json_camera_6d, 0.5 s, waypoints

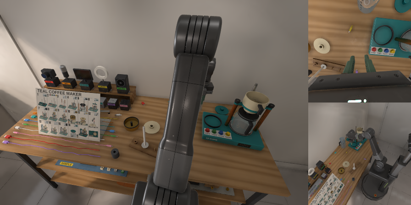R 250 -4 839, 0 77 64, 100 4 -5, 29. Base. Camera 780, 0 -77 -64
{"arm": {"position": [0.250, -0.004, 0.839], "rotation": [0.061, -0.637, 0.768, 0.998, 0.041, -0.046], "gripper": 0.029}, "base": [0.000, 0.000, 0.000]}

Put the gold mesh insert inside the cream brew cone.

{"arm": {"position": [0.061, 0.042, 0.898], "rotation": [0.106, -0.639, 0.761, 0.994, 0.071, -0.079], "gripper": 0.029}, "base": [0.000, 0.000, 0.000]}
